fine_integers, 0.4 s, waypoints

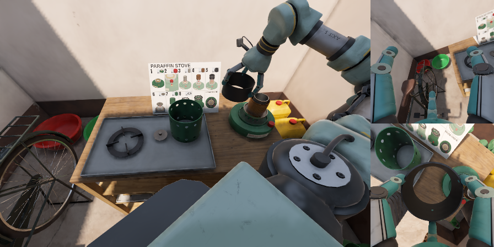R 346 -535 1183, 30 0 -95, -50 -85 -16, 113, tips 0 -66 147, 56 33 147, -54 32 147. L 474 310 1394, 86 -38 -35, -39 -92 5, 142, tips 0 82 147, 71 -41 147, -71 -41 147. Base. Head -38 49. Camera 85 -49 1515, 52 -41 -75, -62 -78 0
34635,-53520,118330,-29132,8243,-4503,11293,0,-6582,14675,5589,3320,14676,-5394,3172,14712,47361,30971,139352,23386,-4374,16130,14210,0,8201,14657,7110,-4103,14653,-7108,-4103,14654,0,0,0,-6683,8500

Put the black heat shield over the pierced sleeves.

30928,-69697,113668,-28072,12520,-4625,9837,0,-4860,14766,3193,1903,14677,-3105,1941,14616,47399,30954,139344,23392,-4364,16120,14210,0,8201,14656,7111,-4104,14652,-7111,-4105,14652,9,-2,-2,-6668,8500
